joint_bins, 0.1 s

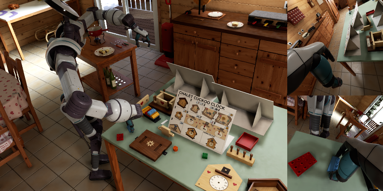R joints 79 77 -107 110 115 -51 -97, 379 -363 20, -1 0 -100, -32 95 0, 35, tips 21 19 153, 21 96 154, 9 54 88. L joints 100 77 -88 127 67 -61 41, 578 300 351, 0 -1 -100, -97 26 0, 46, tips 21 -12 153, 21 -104 154, 8 -54 93. Torso joints 551. Base. Camera 446 -1797 1295, 3 82 -58, 99 -10 -9

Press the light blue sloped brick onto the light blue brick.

128 128 128 128 128 128 128 44 128 128 128 128 128 128 128 128 127 128 128 128 128 128 128 128 99 128 128 128 128 128 128 128 128 128 128 128 128 128
